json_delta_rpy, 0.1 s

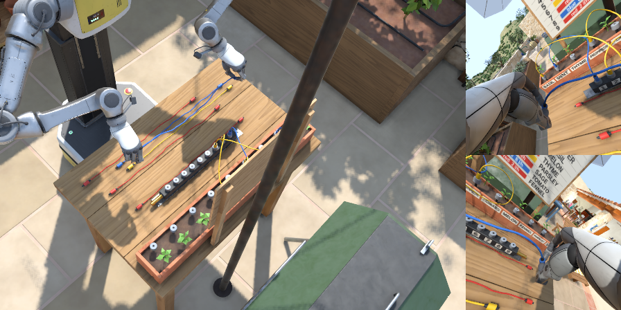R 568 -269 183, 14 -15 -98, 97 -15 16, 0, tips 18 41 122, 19 65 124, 7 49 67, -11 47 60. L 571 252 187, 14 16 -98, -96 -21 -18, 0, tips 18 -40 122, 19 -63 123, 7 -49 67, -11 -47 60. Base. Camera 1229 -707 1708, -25 41 -88, 72 68 11

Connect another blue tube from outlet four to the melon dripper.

{"right": {"position": {"x": 15.5, "y": 10.5, "z": 4.8}, "rotation": {"roll": 3.3, "pitch": -0.7, "yaw": -1.3}, "thumb": {"thumb_x": 0.0, "thumb_y": 2.0, "thumb_z": -1.0}, "index": {"index_x": 0.3, "index_y": -3.0, "index_z": -0.9}}, "left": {"position": {"x": 22.1, "y": 6.1, "z": 7.7}, "rotation": {"roll": -3.8, "pitch": -0.6, "yaw": 1.0}}}
